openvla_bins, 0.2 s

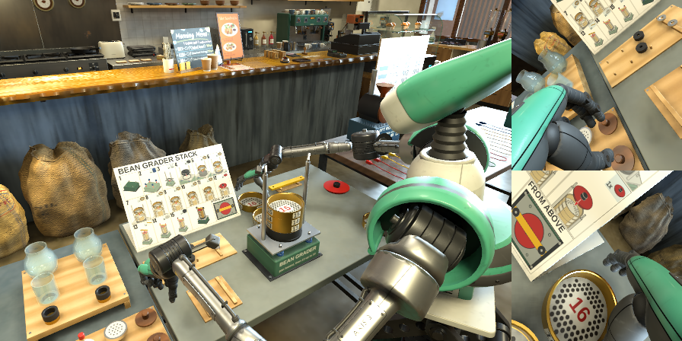R -14 100 1411, 3 90 44, -85 -21 48, 96, tips 15 -28 114, 21 121 114, 4 122 115, -13 122 112, -29 118 91. L -214 292 820, -2 89 45, 57 38 -73, 37, tips 15 -21 125, 24 -73 126, 6 -73 125, -10 -40 66, -21 -39 59. Base. Camera 790, 1 -89 -45

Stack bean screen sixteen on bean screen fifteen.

128 129 129 128 128 128 255 128 128 128 128 128 128 128 128 128 128 128 128 128 128 128 128 128 128 128 128 128 97 128 128 128 128 128 128 128 128 128 128 128 128 128 128 128 128 128 128
